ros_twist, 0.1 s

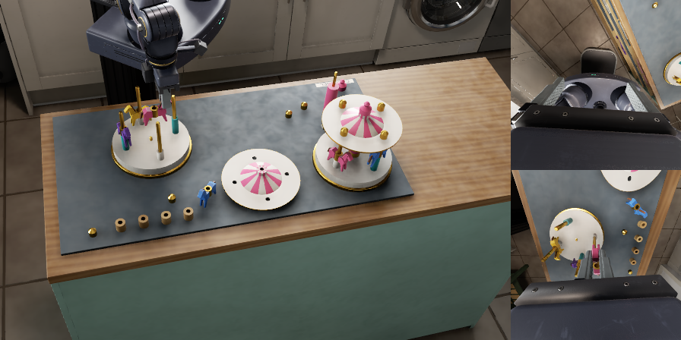R 323 -516 246, 0 0 -100, 71 -70 0, 11. L 304 55 423, 0 0 -100, 0 -100 0, 110. Base. Camera 919 -1418 1276, -24 60 -76, 90 42 6

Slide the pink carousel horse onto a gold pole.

right_twist: {linear: {x: -0.005, y: 0.034, z: -0.021}, angular: {x: 0.03, y: 0.00, z: 0.33}}
right_gripper: {position: 0.000}
left_twist: {linear: {x: 0.000, y: 0.000, z: 0.000}, angular: {x: 0.00, y: 0.00, z: 0.00}}
left_gripper: {position: 0.110}
cmd_vel: {linear: {x: 0.000, y: 0.000}, angular: {z: 0.00}}
